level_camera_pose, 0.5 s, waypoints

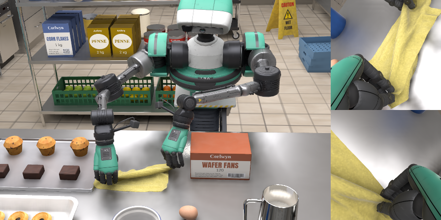R -206 845 1063, -6 96 27, 14 27 -95, 0, tips 15 39 126, 21 52 126, 4 49 127, -13 47 121, -27 49 109. L -6 835 1131, 6 99 11, 52 -12 85, 0, tips 14 -38 125, 20 -52 126, 4 -50 125, -12 -47 122, -28 -49 109. Camera 872, -2 48 88, 100 4 0
R449711516494596527514527405000t500500500i500500500m500500500r500500500l500500500 L498709533506599511552488585000t500500500i500500500m500500500r500500500l500500500

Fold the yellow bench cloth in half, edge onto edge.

R450710523495596526515527405000t501517495i499489497m501494497 L500705539506599512551487585000t502485495i499510497m500503499
